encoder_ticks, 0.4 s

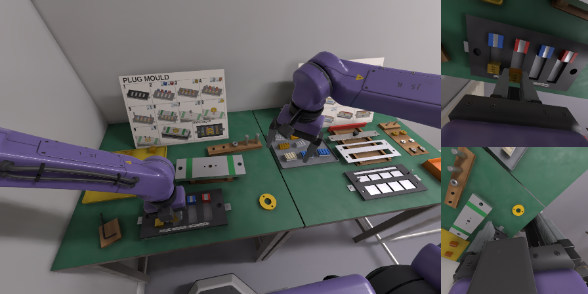R joints 151 58 44 118 87 104 -126, 419 -255 221, 0 0 -100, -65 -76 0, 94. L joints 140 21 42 130 -46 -55 -88, 348 91 69, 0 0 -100, 1 -100 0, 25. Torso joints 682. Base. Camera 127 -14 596, 66 -11 -74, -17 -99 0
3771,2706,2549,3393,3037,3229,620,94,3642,2286,2526,3528,1524,1425,1046,25,682,0,0,2048

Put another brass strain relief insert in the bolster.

3771,2706,2549,3393,3037,3229,620,94,3634,2277,2527,3534,1508,1440,1049,0,682,0,0,2048
